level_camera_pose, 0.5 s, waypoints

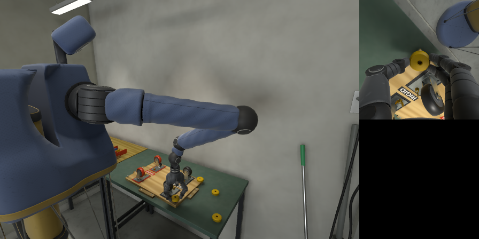R -32 755 966, 0 100 0, -99 0 -10, 42, tips 0 -33 176, 15 32 178, -15 31 178. Base. Camera 826, 0 26 97, 100 1 0
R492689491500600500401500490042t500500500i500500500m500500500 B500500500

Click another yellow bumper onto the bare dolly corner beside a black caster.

R492695492500600501401500490028t500531488i500476493m500477493 B500500499
